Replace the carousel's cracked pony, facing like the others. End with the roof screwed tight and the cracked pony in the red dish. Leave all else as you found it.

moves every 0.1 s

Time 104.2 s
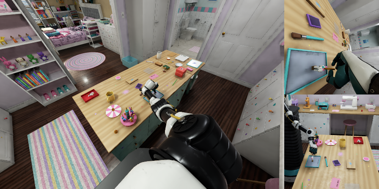C547 R532676424545589502495500600006t517532606i518563607m506543573r490540565l479539559e522610322 E456547

Ri500496501r500500501l500500501
Ri501495500
Rt500501500i501495500
Rt500502500i501495500
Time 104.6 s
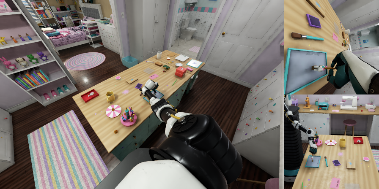C547 R532675424545589502495500600000t517535606i519556608m506543574r490540566l479539560e523610322 E456547

Rt500503500i500495500
Rt500503500i500495500
Rt500500499i500499499
Rt501502498i501498498m500500497r500500497l500500498
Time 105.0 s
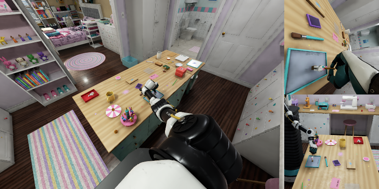C547 R532675424545589502495500600000t517536607i519554608m506543574r490540566l479539560e523610322 E456547

Rl501500497
Rt500504498i500496498m500500497r500500497
Rt500503499m500500497r500500497l501501497
Rm500500497r500500497
Rm500500497l500500498
